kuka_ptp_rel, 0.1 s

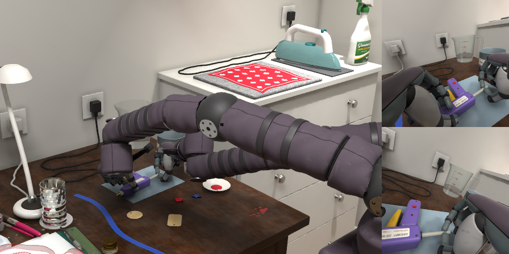R joints -40 111 -71 37 5 18 88, 858 86 7, 37 13 -92, 87 -40 29, 0, tips 14 32 121, 18 47 123, 7 38 65, -9 37 57, -23 35 52. L joints 10 72 -5 43 54 32 -54, 833 203 32, 14 -52 -84, -98 6 -21, 14, tips 15 -18 142, 20 -41 131, 2 -53 139, -8 -23 76, -22 -25 70. Torso joints 509. Camera -342 1025 765, 70 -62 -36, -66 -75 3

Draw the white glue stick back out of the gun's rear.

L: GRIP(0.3)
